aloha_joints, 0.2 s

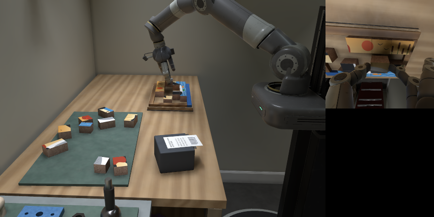R joints 29 53 -24 67 -17 84 17, 505 -475 97, -26 -5 -97, 2 -100 5, 46, tips 0 -36 176, 30 119 162, 0 33 178, -30 120 162. Torso joints 765. Base. Camera 457 1046 527, 5 -93 -37, -100 -5 0
[0.500, 0.930, -0.421, 1.167, -0.305, 1.474, 0.293, 0.30, 0.000, -0.036, 0.176, 0.030, 0.119, 0.162, 0.000, 0.033, 0.178, -0.030, 0.120, 0.162, 0.765, 0.000, 0.000, 0.000]

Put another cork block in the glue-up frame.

[0.500, 0.941, -0.418, 1.174, -0.295, 1.453, 0.303, 0.20, 0.000, -0.033, 0.175, 0.030, 0.119, 0.163, 0.000, 0.029, 0.178, -0.030, 0.120, 0.161, 0.765, 0.000, 0.000, 0.000]
